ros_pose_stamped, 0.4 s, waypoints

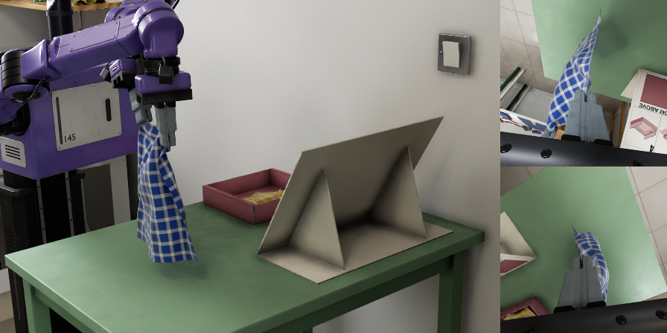R 644 -194 303, 5 -2 -100, -44 -90 -1, 2. L 478 -111 306, 47 -24 -85, 17 97 -17, 2. Base. Camera 1769 -1172 685, -66 70 -28, 74 68 -3
right_pose: {position: {x: 0.6444, y: -0.1940, z: 0.3032}, orientation: {x: 0.974, y: -0.225, z: 0.026, w: 0.003}}
right_gripper: {position: 0.0019}
left_pose: {position: {x: 0.4783, y: -0.1107, z: 0.3060}, orientation: {x: 0.063, y: 0.961, z: -0.107, w: 0.249}}
left_gripper: {position: 0.0018}
base: {forward: 0.0000, left: 0.0000, turn_left: 0.000}

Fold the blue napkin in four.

right_pose: {position: {x: 0.6416, y: -0.1939, z: 0.3032}, orientation: {x: 0.971, y: -0.238, z: 0.026, w: 0.003}}
right_gripper: {position: 0.0000}
left_pose: {position: {x: 0.4784, y: -0.1079, z: 0.3060}, orientation: {x: 0.078, y: 0.959, z: -0.108, w: 0.251}}
left_gripper: {position: 0.0001}
base: {forward: 0.0000, left: 0.0000, turn_left: -0.001}
